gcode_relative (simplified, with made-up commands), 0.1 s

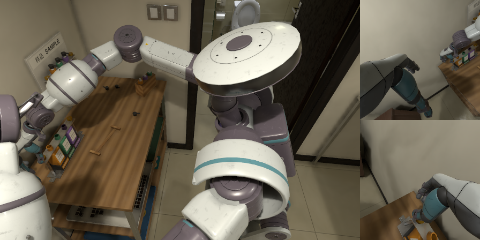R 871 97 976, -1 0 -100, 82 57 -1, 36, tips 26 28 154, 34 85 155, 9 85 154. L 607 308 1307, 0 0 -100, -100 0 0, 119, tips 22 14 152, 30 -130 154, 6 -130 154. Base. Camera 157 497 1761, 14 -70 -70, -98 -20 1

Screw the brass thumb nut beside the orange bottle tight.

T1 G91 G1 X4.2 Y-4.1 Z0.3 A0.0 B0.0 C0.0 S28.5
